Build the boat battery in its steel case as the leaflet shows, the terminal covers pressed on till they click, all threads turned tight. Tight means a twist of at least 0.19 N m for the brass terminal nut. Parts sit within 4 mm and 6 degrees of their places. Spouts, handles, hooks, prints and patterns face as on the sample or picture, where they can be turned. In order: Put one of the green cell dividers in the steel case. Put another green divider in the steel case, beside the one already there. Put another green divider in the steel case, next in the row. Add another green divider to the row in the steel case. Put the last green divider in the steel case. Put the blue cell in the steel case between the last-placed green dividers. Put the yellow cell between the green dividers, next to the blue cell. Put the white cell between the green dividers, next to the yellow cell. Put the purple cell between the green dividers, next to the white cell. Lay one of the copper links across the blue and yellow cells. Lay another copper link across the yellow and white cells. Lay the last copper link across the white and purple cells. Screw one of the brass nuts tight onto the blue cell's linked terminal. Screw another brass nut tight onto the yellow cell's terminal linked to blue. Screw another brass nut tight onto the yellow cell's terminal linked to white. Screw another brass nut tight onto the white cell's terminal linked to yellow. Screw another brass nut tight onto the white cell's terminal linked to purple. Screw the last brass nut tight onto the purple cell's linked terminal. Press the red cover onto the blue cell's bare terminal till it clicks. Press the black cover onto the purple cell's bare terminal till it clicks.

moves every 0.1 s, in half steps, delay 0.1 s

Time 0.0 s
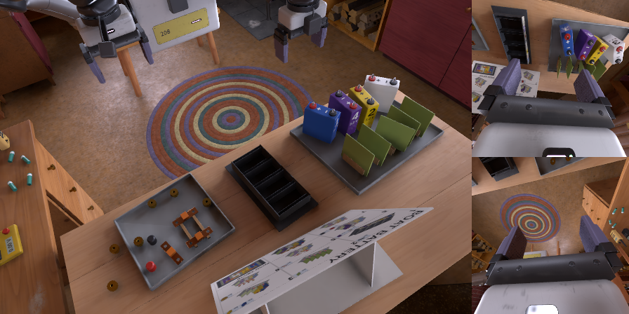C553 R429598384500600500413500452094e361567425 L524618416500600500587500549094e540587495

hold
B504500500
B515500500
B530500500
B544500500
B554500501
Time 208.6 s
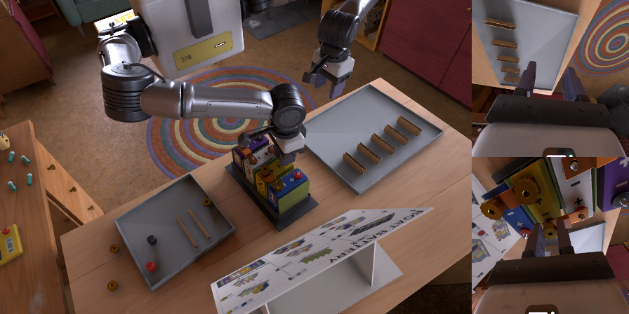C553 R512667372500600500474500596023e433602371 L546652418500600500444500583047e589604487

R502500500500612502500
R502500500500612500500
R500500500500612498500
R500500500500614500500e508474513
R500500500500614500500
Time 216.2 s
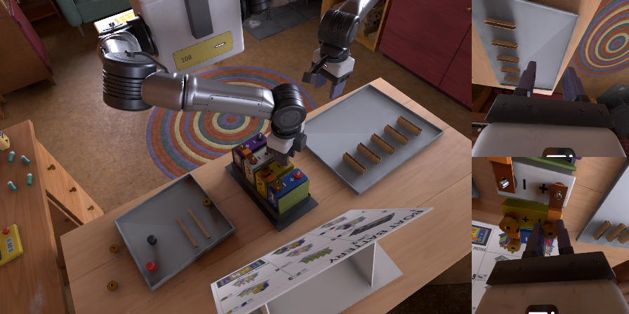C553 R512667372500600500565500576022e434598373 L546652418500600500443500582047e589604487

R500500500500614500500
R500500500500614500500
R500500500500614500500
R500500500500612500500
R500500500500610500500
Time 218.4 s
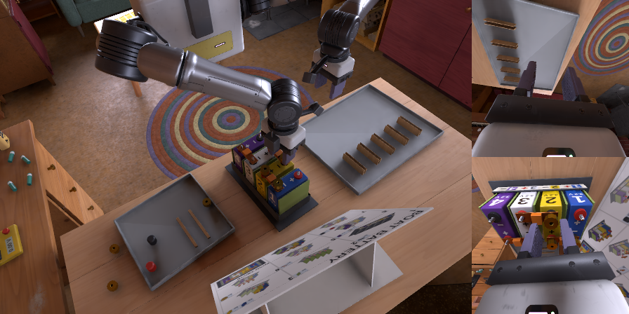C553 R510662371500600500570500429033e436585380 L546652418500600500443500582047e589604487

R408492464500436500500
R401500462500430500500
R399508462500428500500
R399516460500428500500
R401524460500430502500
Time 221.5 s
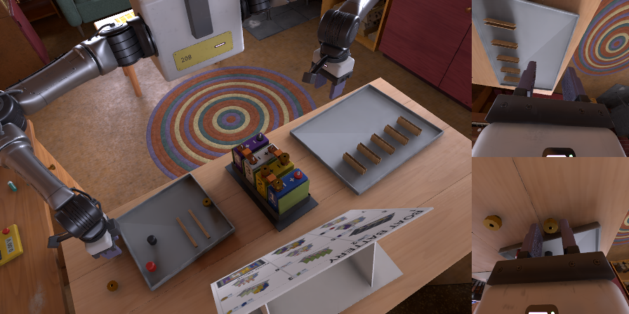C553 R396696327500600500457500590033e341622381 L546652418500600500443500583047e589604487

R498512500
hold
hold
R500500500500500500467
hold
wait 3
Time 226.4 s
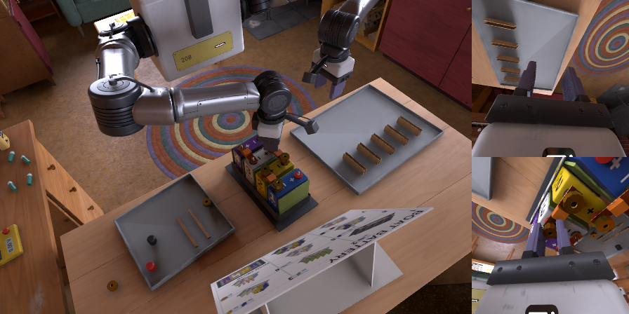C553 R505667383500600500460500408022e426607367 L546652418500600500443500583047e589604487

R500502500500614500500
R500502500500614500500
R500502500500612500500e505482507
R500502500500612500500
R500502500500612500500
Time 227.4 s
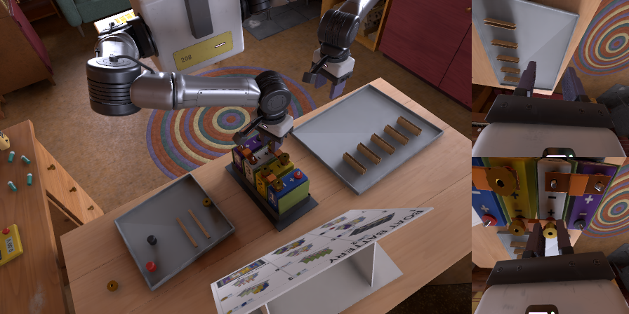C553 R505667383500600500433500574022e427598371 L546652418500600500443500582047e589604487

R500502500500614500500
R500502500500614500500e510474514
R500502500500612500500
R500502500500612500500
R500502500500614500500e511472518
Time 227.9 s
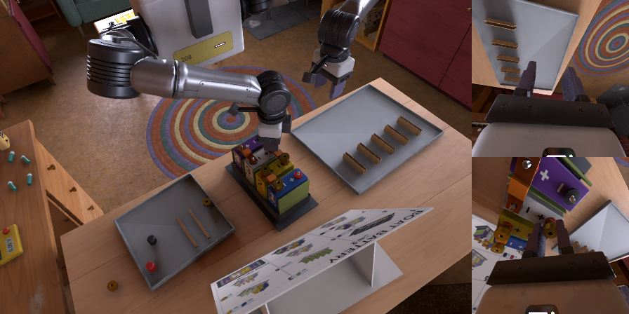C553 R505667383500600500530500595022e430590374 L546652418500600500443500583047e589604487

R500502500500614500500
R500502500500612500500e514468524
R500502500500610500500
R500502500500596500500
R500502500500576500500
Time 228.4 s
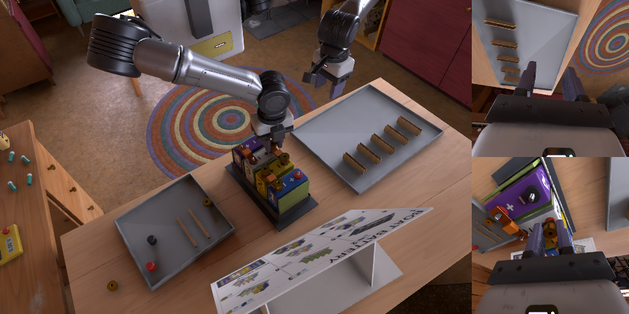C553 R505667383500600500599500516022e433581381 L546652418500600500443500583047e589604487

R500502500500542500500
R500502500500514500500
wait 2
R500502500500500500510
R500502500500500500508
hold
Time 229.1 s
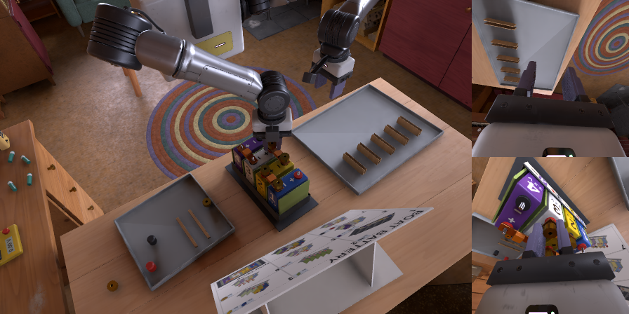C553 R505667383500600500600500496022e434580382 L546652418500600500443500583047e589604487

hold
hold
hold
R502500500500482500500
R500500500500456500500
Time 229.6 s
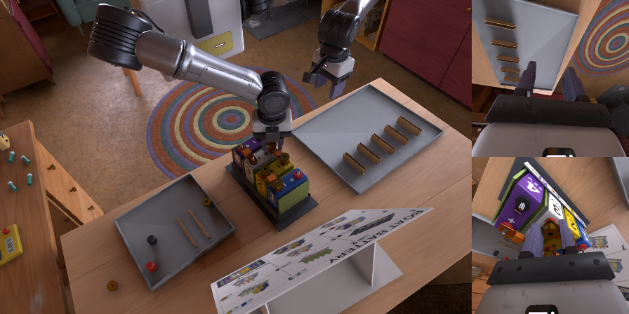C553 R505667383500600500600500502030e434580382 L546652418500600500443500583047e589604487

R500500500500426500500
R500500500500404500500e487524478
R500500500500392500500
R500500500500388500500
R500500500500386500500
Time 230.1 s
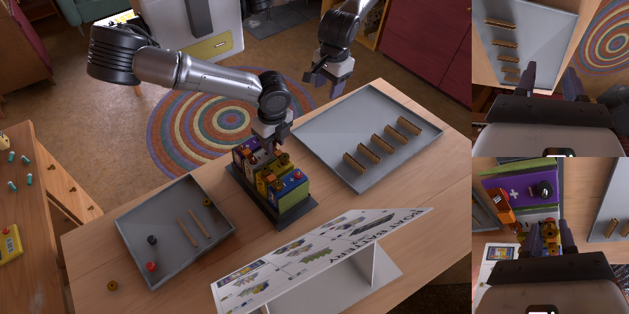C553 R505667383500600500571501570030e432585377 L546652418500600500444500583047e589603487

R500500500500388500500e488526484
R500500500500388500500
R500500500500386500500
R500500500502386500500e492526487
R500500500502388500500
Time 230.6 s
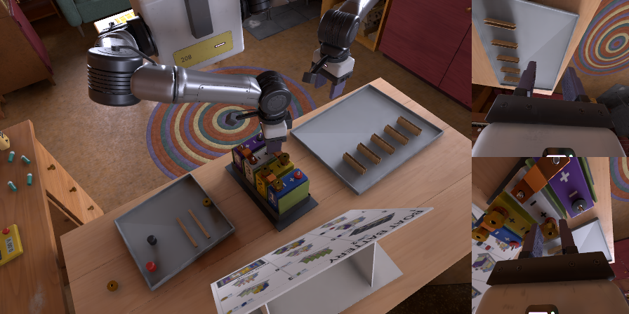C553 R505667383500600500475500597030e429593373 L546652418500600500443500583047e589604487

R500500500500388500500
R500500500500388500500
R500500500500388500500e493520491
R500500500500388500500
R500500500500386500500
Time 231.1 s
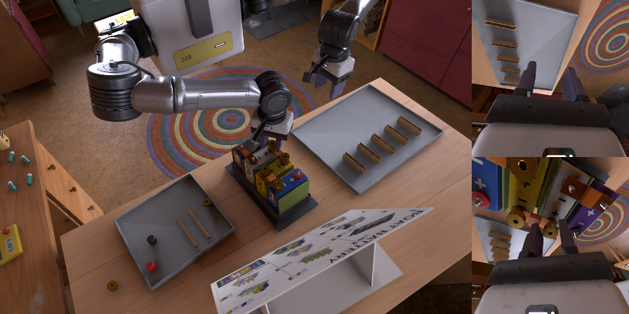C553 R505667383500600500404500527030e427600370 L546652418500600500443500582047e589604487

R500500500500386500500e497514495
R500500500500388500500
R500500500500388500500
R500500500500388500500
R500500500500386500500e499514496
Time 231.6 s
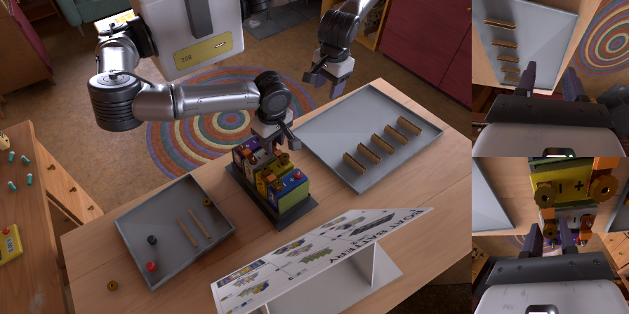C553 R505667383500600500428500430030e426605368 L546652418500600500443500583047e589604487

R500502500500396500500
R500500500500412500500
R500500500500440500500
R500500500500472500500
hold
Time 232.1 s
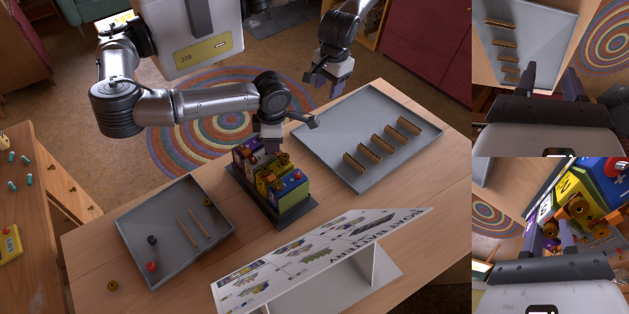C553 R505667383500600500498500400030e426609367 L546652418500600500443500583047e589604487

hold
R500500500500502500470
hold
hold
hold
hold
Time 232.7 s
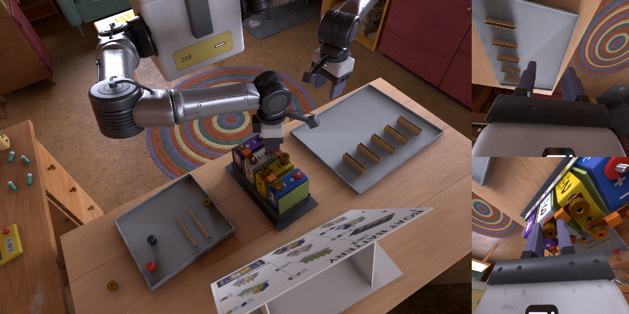C553 R505667383500600500497500400023e426609367 L546652418500600500443500583047e589604487

hold
R500500500500504500500
R500500500500528500500
R500500500500558500500e500490502
R500500500500586500500
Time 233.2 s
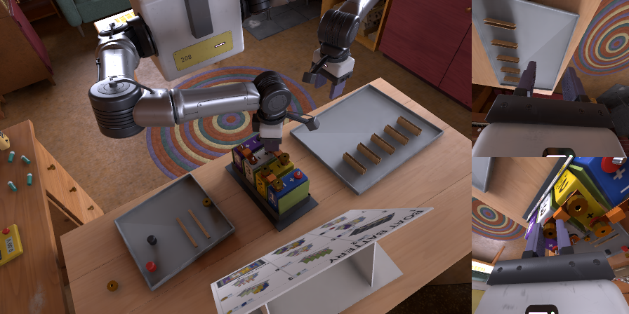C553 R505667383500600500483500401022e426609367 L546652418500600500443500583047e589604487

R500500500500604500500e501484504
R500500500500612500500
R500500500500612500500e503480507
R500500500500612500500
R500500500500614500500
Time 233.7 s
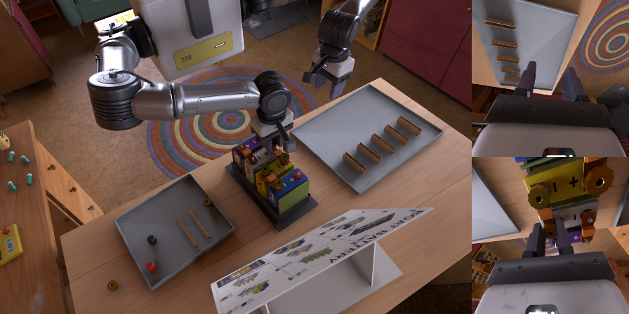C553 R505667383500600500405500468022e427603368 L546652418500600500443500582047e589604487

R500500500500614500500e503478507
R500500500500612500500
R500500500500612500500
R500500500500614500500e504474511
R500500500500614500500
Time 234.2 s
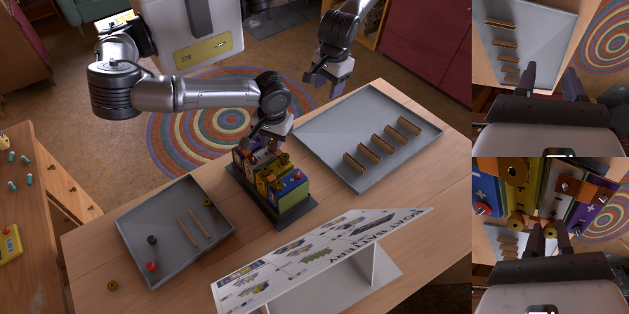C553 R505667383500600500418500558022e427599370 L546652418500600500443500583047e589603487

R500500500500614500500
R500500500500612500500
R500500500500612500500e508474513
R500500500500614500500
R500500500500614500500
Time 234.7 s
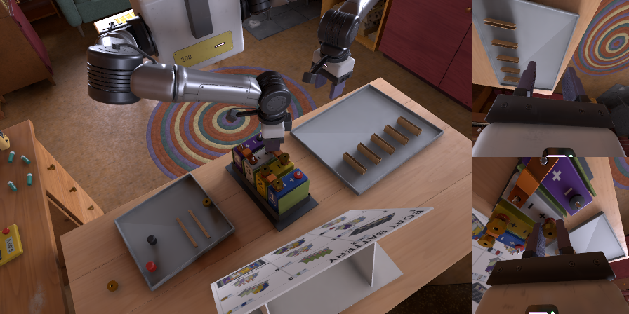C553 R505667383500600500509500600022e429593373 L546652418500600500443500583047e589604487

R500500500500612500500e513468520
R500500500500612500500
R500500500500614500500
R500500500500610500500
R500500500500596500500
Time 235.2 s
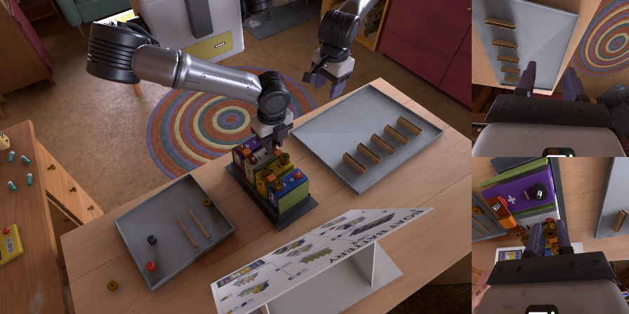C553 R505667383500600500591500542022e432585378 L546652418500600500443500583047e589604487

R500500500500576500500
R500500500500544500500
hold
hold
hold
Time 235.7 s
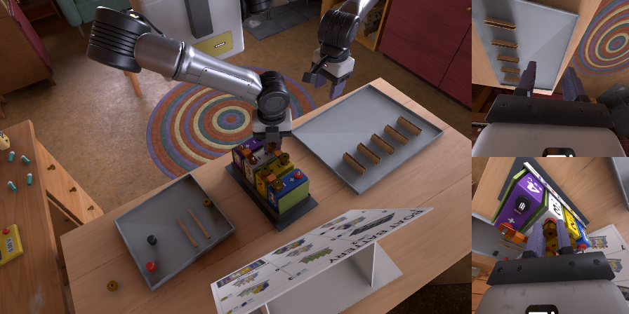C553 R505667383500600500600500497022e434580381 L546652418500600500443500583047e589604487

R500500500500500500510
R500500500500500500508
hold
hold
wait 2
R500500500500484500500
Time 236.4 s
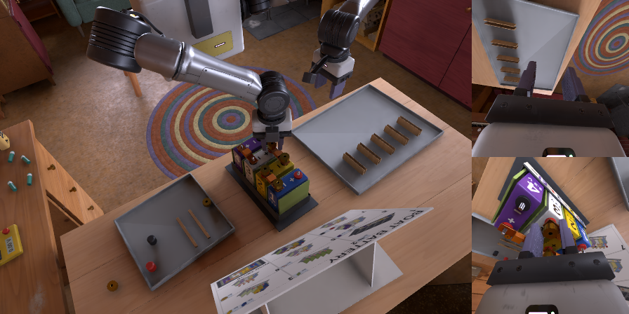C553 R505667383500600500600500497030e434580381 L546652418500600500443500583047e589604487

R500500500500456500500
R500500500500426500500
R500500500500404500500e491524482
R500500500500392500500
R500500500500388500500
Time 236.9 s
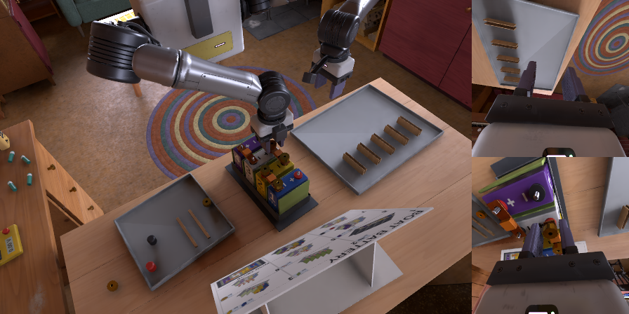C553 R505667383500600500584500554030e432584378 L546652418500600500443500583047e589604487

R500500498500388500500
R500500500500388500500e490526484
R500500500500386498500
R500500500500386500500
R500500500500388500500
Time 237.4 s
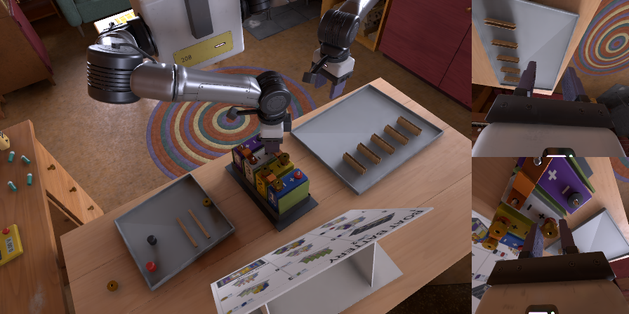C553 R505667383500600500495500600030e429592373 L546652418500600500443500583047e589604487

R500502500500388500500e496522489
R500502500500388500500
R500500500500388500500
R500500500500386500500e493522491
R500500500500386500500
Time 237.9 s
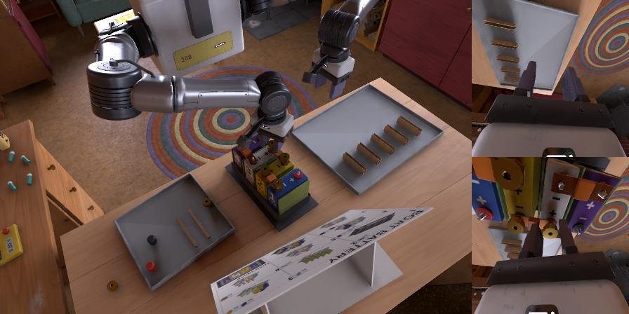C553 R505667383500600500412500547030e427599370 L546652418500600500443500583047e589604487

R500500500500388500500
R500500500500388500500e499514496
R500500500500386500500
R500500500500388500500
R500500500500388500500
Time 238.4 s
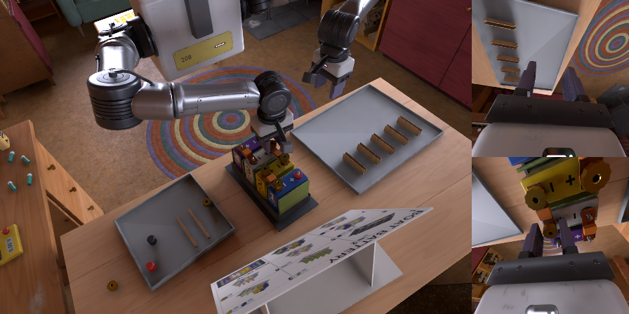C553 R505667383500600500416500446030e426604368 L546652418500600500443500583047e589604487

R500500500500386500500e499514496
R500500500500396500500
R500500500500412500500
R500502500500440500500
R500500500500472500500
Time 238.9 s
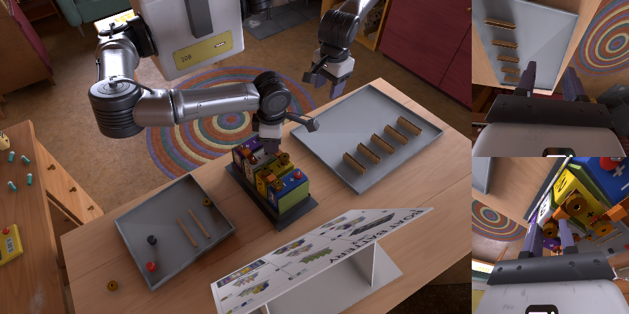C553 R505667383500600500491500400030e426609367 L546652418500600500443500583047e589603487

hold
hold
R500500500500502500470
hold
hold
